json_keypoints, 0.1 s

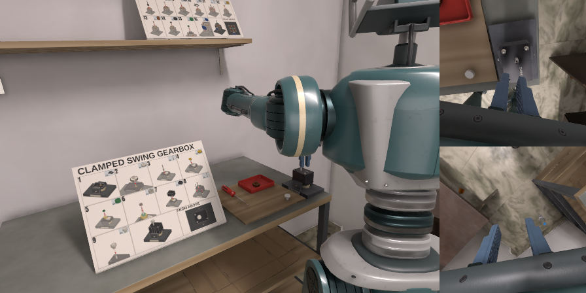R 390 -228 180, -1 0 -100, -2 100 0, 40. L 455 75 124, 1 0 -100, 23 -97 0, 13. Base. Camera -549 346 530, 95 6 -30, 5 -100 -6
{"right": {"points": [390.8, -228.5, 299.7, 390.5, -258.0, 179.6, 389.5, -198.4, 179.8]}, "left": {"points": [454.4, 74.9, 243.8, 459.3, 58.5, 123.9, 451.5, 91.0, 123.8]}, "base": [0.0, 0.0, 0.000]}

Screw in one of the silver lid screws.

{"right": {"points": [390.7, -228.6, 299.5, 390.5, -258.0, 179.4, 389.6, -198.4, 179.6]}, "left": {"points": [446.4, 73.5, 242.8, 458.9, 61.8, 122.9, 435.9, 86.0, 122.8]}, "base": [-0.2, 0.1, 0.000]}
